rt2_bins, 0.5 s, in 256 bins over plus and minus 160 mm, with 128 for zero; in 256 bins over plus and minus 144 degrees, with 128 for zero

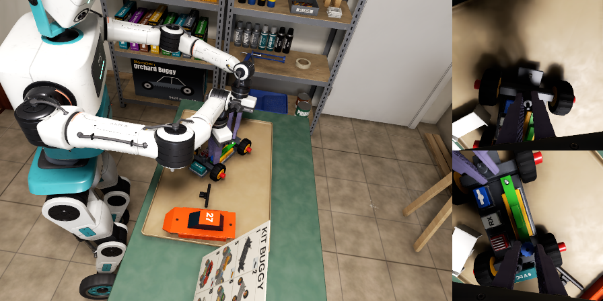R 486 -87 70, 0 0 -100, 32 -95 0, 27. L 572 34 64, -11 -23 -97, 90 -43 0, 14. Base. Camera 334 -836 901, 17 67 -72, 98 -15 9

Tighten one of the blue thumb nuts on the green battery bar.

0 128 128 128 128 128 185 201 128 128 128 128 128 128 255 128 128 128
